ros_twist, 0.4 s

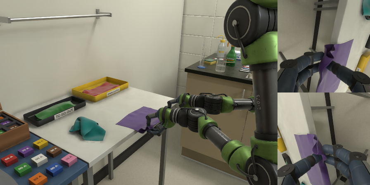R 440 -79 19, 71 0 -71, -70 9 -70, 0, tips 0 -8 141, 12 5 143, -12 7 144. L 444 108 20, 71 -1 -71, 71 8 70, 0, tips 0 7 140, 12 -7 143, -12 -7 144. Base. Camera -14 890 549, 51 -77 -37, -83 -56 2

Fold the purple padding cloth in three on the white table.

right_twist: {linear: {x: 0.001, y: 0.000, z: 0.005}, angular: {x: 0.00, y: 0.02, z: 0.00}}
right_gripper: {position: 0.001}
right_thumb: {thumb_x: 0.000, thumb_y: 0.000, thumb_z: 0.000}
right_index: {index_x: 0.000, index_y: 0.000, index_z: 0.000}
right_middle: {middle_x: 0.000, middle_y: 0.000, middle_z: 0.000}
left_twist: {linear: {x: 0.001, y: -0.001, z: 0.005}, angular: {x: 0.00, y: 0.01, z: 0.01}}
left_gripper: {position: 0.000}
left_thumb: {thumb_x: 0.000, thumb_y: 0.000, thumb_z: 0.000}
left_index: {index_x: 0.000, index_y: 0.000, index_z: 0.000}
left_middle: {middle_x: 0.000, middle_y: 0.000, middle_z: 0.000}
cmd_vel: {linear: {x: 0.000, y: 0.000}, angular: {z: 0.000}}
